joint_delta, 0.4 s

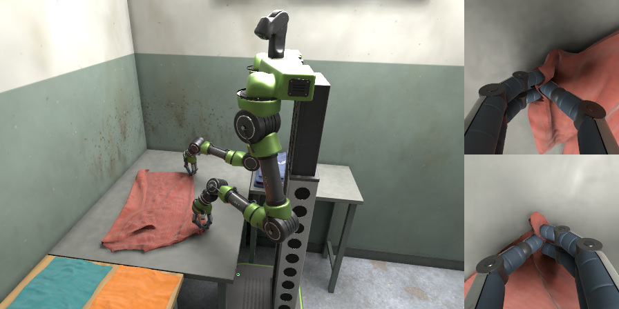R joints 17 -3 103 -12 -60 -165, 486 -371 839, 0 -4 -100, -86 51 -2, 0, tips 0 -7 145, 12 5 147, -12 5 146. L joints -39 -27 123 -31 -69 -127, 310 101 841, 0 0 -100, 99 16 0, 0, tips 0 6 145, 12 -6 147, -12 -7 146. Torso joints 677. Base. Camera 65 1120 1760, 10 -88 -46, -99 -12 2

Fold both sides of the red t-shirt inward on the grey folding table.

R498504514500482498500t500530480i500473484m500476487 L513509541514463462500t500469479i500524486m500524486 B500500500
